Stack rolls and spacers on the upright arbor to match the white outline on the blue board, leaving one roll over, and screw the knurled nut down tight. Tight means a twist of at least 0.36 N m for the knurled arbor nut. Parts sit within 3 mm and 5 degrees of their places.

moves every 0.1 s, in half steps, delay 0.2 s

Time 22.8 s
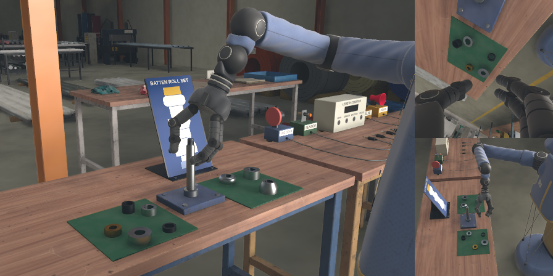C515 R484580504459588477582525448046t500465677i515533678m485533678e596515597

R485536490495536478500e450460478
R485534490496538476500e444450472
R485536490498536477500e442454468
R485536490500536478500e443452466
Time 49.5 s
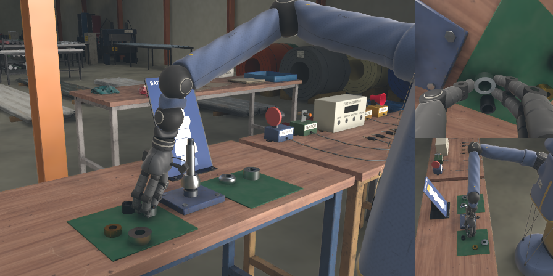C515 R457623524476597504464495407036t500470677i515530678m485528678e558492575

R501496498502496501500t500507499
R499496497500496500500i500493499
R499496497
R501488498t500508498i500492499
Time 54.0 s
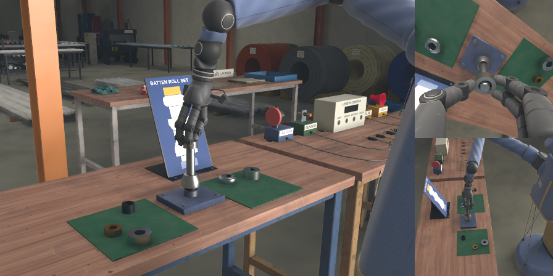C515 R486584549481598503460495408033t500472676i515529678m485526678e598470587

R500554496e491534511
R502546497e492532509
R500532496e495526508
R499520497e498518506
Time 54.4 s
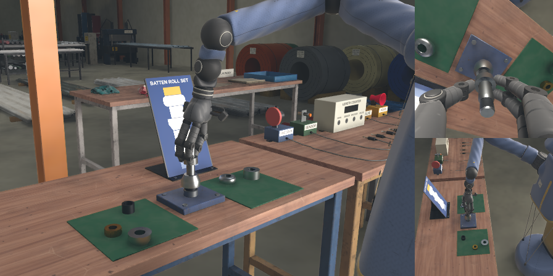C515 R485596549481598503460495408033t500472676i515529678m485526678e595477589

R501512498e500514504
R502510497e500512504
hold
hold
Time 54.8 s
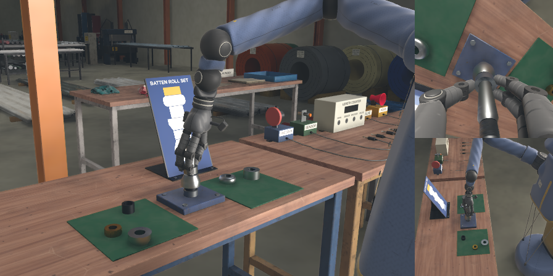C515 R486601549481598503460495408033t500472676i515529678m485526678e594479589

hold
R499498497500496500500t500506498i500494498m500496499
R499498497500492500500t500501500i500499500m500499500
R499496497500490500500t500498500i500501500m500502500
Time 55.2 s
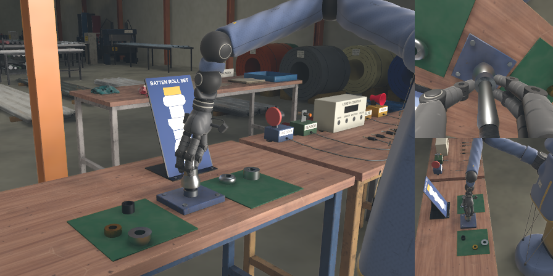C515 R485602549481598503461495408033t500472676i515529678m485526678e594480589

R499496497500492500500t500497500i500503500m500503500
R502488497500496500500t500497500i500504500m500504500
R502478497t500492500i500508500m500509500
R504460493t500484500i500515500m500516500
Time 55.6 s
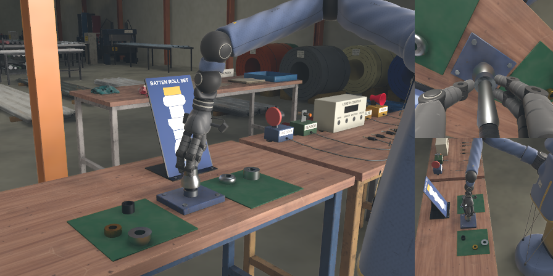C515 R485602549481598501466495406038t500469676i515531678m485528678e595479590

R509448486t500486500i500512500m500515500e515474495
R524444470e520468494
R538452448e521474497
R534480427e500488496
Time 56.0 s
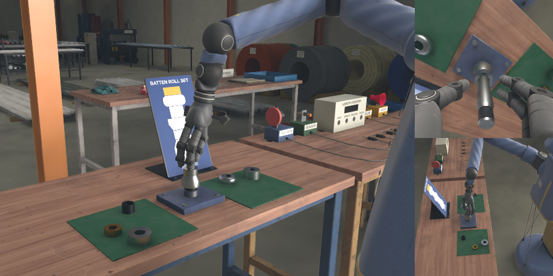C515 R487593547480598501467494406066t500455676i515544678m485543678e599473589

R521508411500500500500e472500492
R495526407501498503500e446508485
R471532408504498505500e426512479
R456534413503498507500e414518471
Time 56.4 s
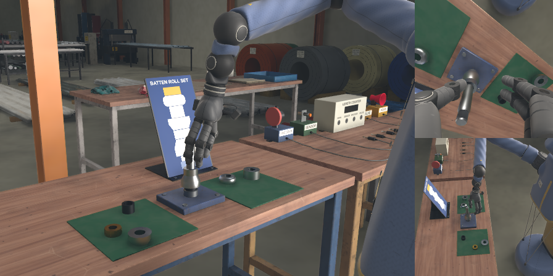C515 R493591531479598502467495406070t500453676i515545678m485545678e593471586

R447532416503498507500e412518467
R446532421503498507500e413522466
R443532421503498507500e413526461
R441532422502498508500e415524455
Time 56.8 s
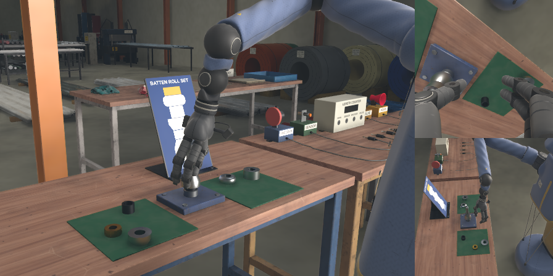C515 R483599512475597504468496405070t500453676i515545678m485545678e572474577

R441532422504498509500
R445530427505498508500
R449530432503498507500
R455524443503498507500e443522459
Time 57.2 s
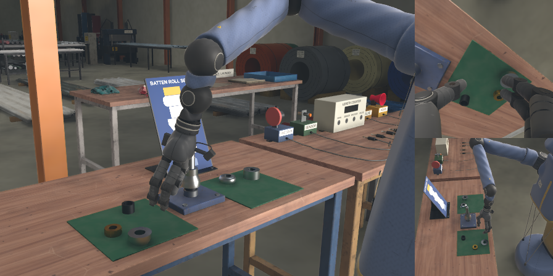C515 R469607495470595506470497405070t500453676i515545678m485545678e552479566

R464518456
R474510469
R487506480
R495502490
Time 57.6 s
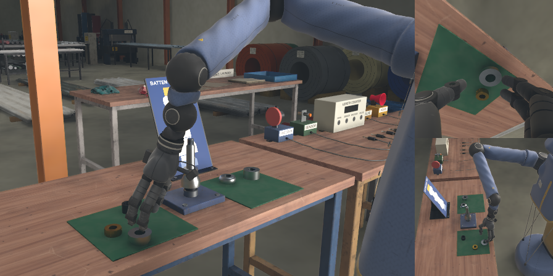C515 R460612484468594508471498404070t500453676i515545678m485545678e541483557

R499500494
hold
hold
R499508497
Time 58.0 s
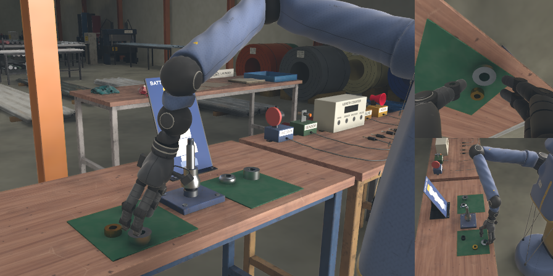C515 R458613483467594507471497404070t500453676i515545678m485545678e540483556

R498520499501500503500
R498530499
R501534498500500500500
R502528497e493520500
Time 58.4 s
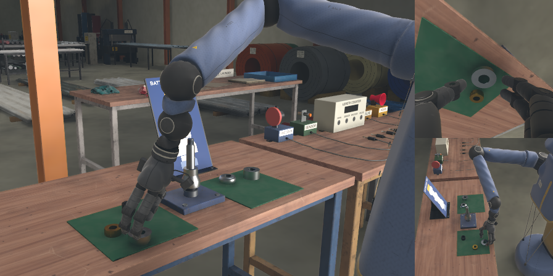C515 R458617483466594508471497404070t500453676i515545678m485545678e539487557

R499518497
R499506497
hold
hold
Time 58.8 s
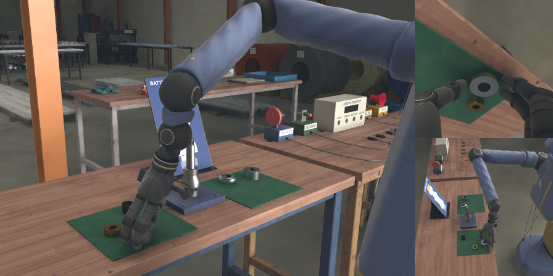C515 R458622483467594507471497404070t500453676i515545678m485545678e538490557

R499498497
hold
hold
R501498498500502500500t500508500i500492500m500492500
R501498498500504500500t500512500i500488500m500488500
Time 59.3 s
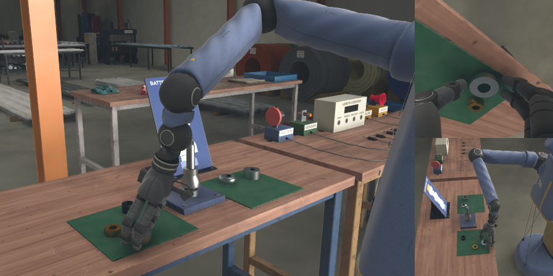C515 R458622483467594507471497404070t500453676i515545678m485545678e537490556

R499498497500504500500t500512500i500488500m500488500
R499498497500506500500t500502500i500499500m500498500
Rt500508498i500495499m500495499
R500498496502504501500t500516495i500489497m500489497
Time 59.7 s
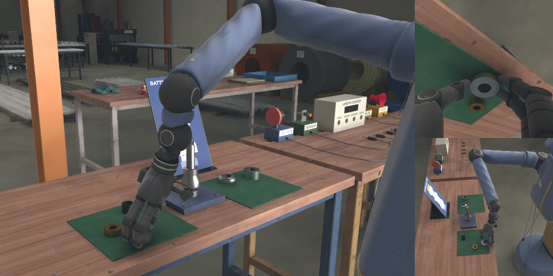C515 R458622483467594508467497406052t500462677i515536678m485536678e537490556

R500498496502506501500t500521494i500484496m500485496
hold
R501496498500502500500t500521494i500483496m500484496
R501494498
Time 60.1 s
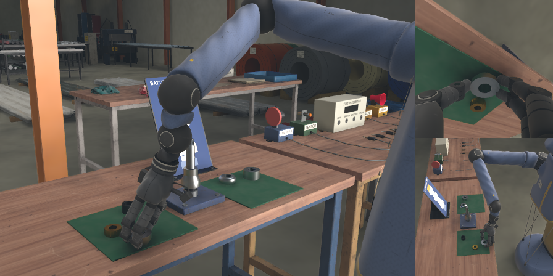C515 R458622483467594510464497407049t500464676i515536677m485535677e536490555

R501488498
R502478501
R504462505
R507448512
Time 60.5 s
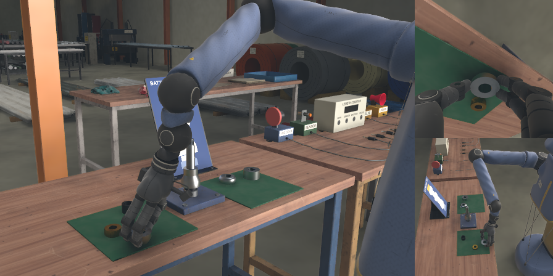C515 R458621483467594510464497407049t500465676i515536677m485535677e537489555

R514434526e540458523
R521428542e555450533
R526424557500498500500e569452541
R529422566
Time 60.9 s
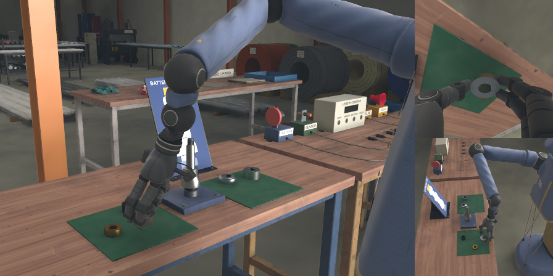C515 R461608489467594510464497407049t500465676i515536677m485535677e545480560

R530426571501498498500
R534430574501496498500
R534434574e591472546
R534434576500498500500e594472543
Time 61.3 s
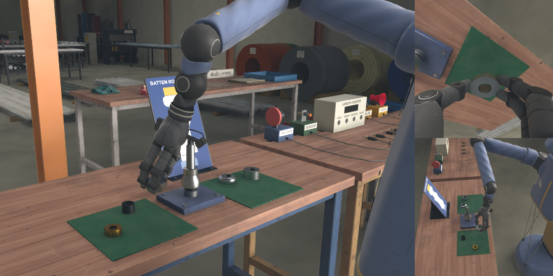C515 R468592505467594509466497406049t500465676i515536677m485535677e564471571

R534436576500496500500e593478540
R535436579e595482537
R536440577501498498500e591488532
R535442579501498498500e588492530
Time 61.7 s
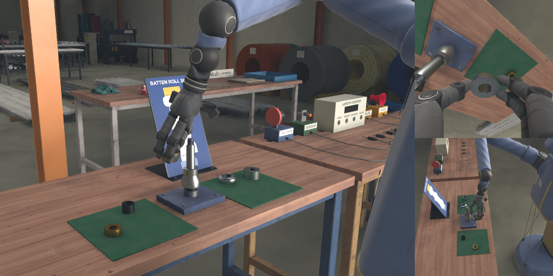C515 R476578523466594508469497405049t500465676i515536677m485535677e585465580

R531456574500498500500e580498527
R530470569500498500500e570504523
R524482556e552512519
R518490542e537508512
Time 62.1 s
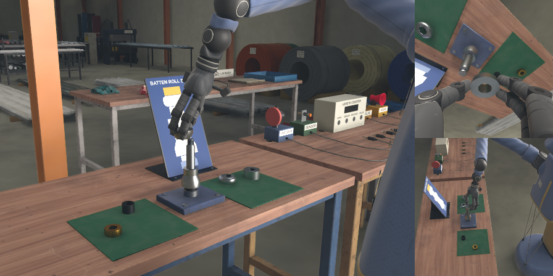C515 R483569541466594507470496405049t500465676i515536677m485535677e604463586

R513496527e525508509
R510496518
R506498509
hold
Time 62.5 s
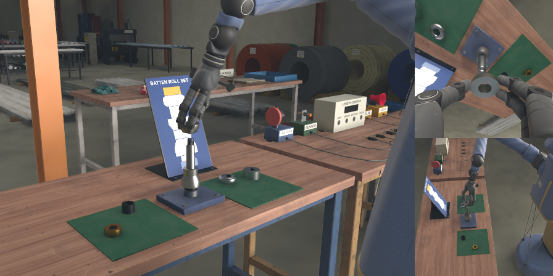C515 R486568548466594507470496405049t500465676i515536677m485535677e610465588

hold
hold
R500504496501500498500
R499512497
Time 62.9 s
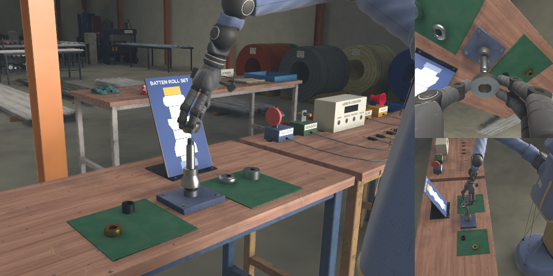C515 R487569549466594507470497405049t500465676i515536677m485535677e611465588

R499520497
R499524497
R499524497
R500524496
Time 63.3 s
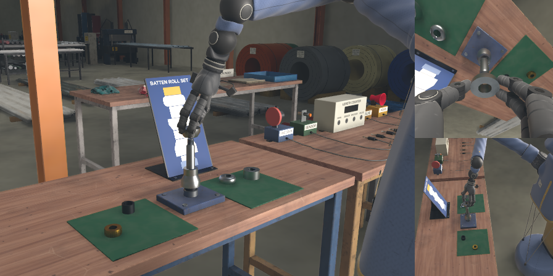C515 R486574549467594507470497405049t500465676i515536677m485535677e609467589

R500524496
R500526496e495514504
R500536496
R502546497
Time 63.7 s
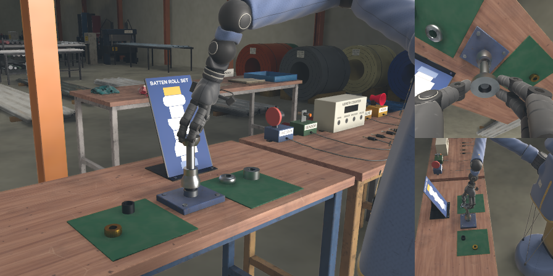C515 R486580549467594507470497405049t500465676i515536677m485535677e607470590

R501550498
R499546497
R500534496e491524506
R500520496e496510502
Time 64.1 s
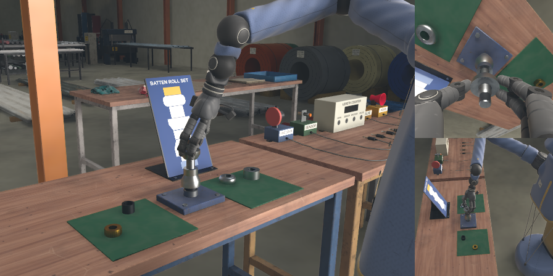C515 R486592549467594507470497405049t500464676i515536677m485535677e604477592

R500514496e498512503
R502510497
R501504498
hold
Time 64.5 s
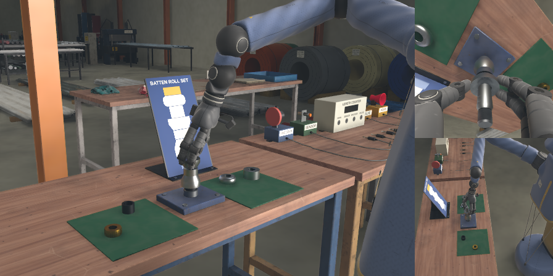C515 R486596549467594508470497405049t500464676i515536677m485535677e603479592

hold
R500498496500504500500t500516496i500487497m500488497
R500498496500508500500t500505499i500495499m500496499
R500498496501508498500t500499500i500501500m500501500
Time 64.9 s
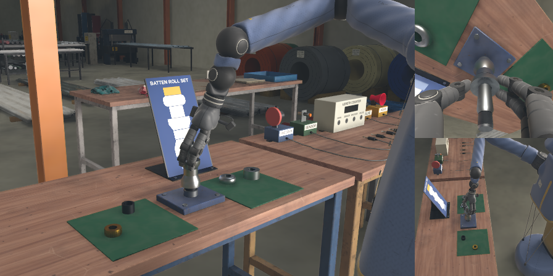C515 R486596549467594508469497405049t500464676i515536677m485535677e603479592

R499496497501508498500t500498500i500502500m500502500
R499488497500506500500t500497500i500503500m500503500
R498476496t500497500i500504500m500504500
R489458495t500491500i500508500m500508500
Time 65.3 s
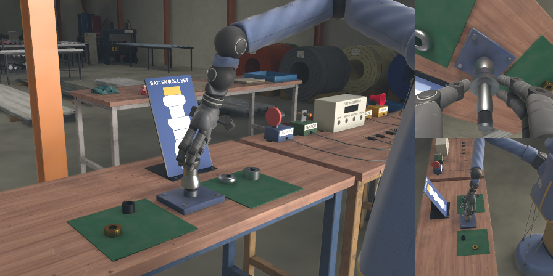C515 R486596549468594510464497407054t500461676i515538678m485537677e602478591

R474450493t500492500
R445464486e458480480
R417490481502500501500e427492473
R404518477502502501500m500501501e413512473
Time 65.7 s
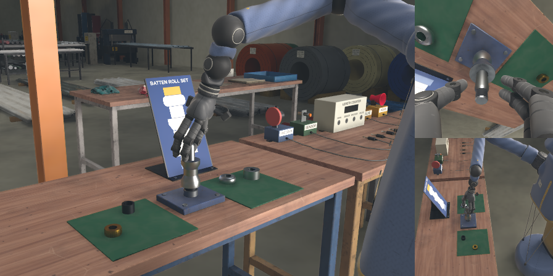C515 R480587547468594509464497407069t500453676i515545677m485544677e597474588

R406538473501502503500e410528474
R413550466i500500501
R423554458
R435560449501502503500
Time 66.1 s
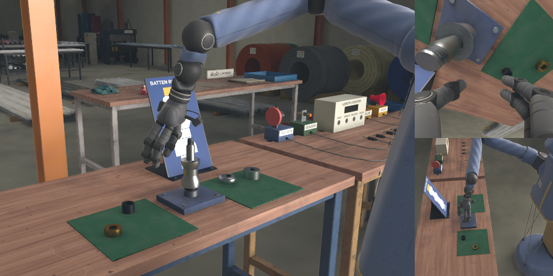C515 R459595542468594510463497407070t500453676i515546678m485545678e577478581

R447562445500502504500e429546474
R459556448e441538474
R470544457
R480530468
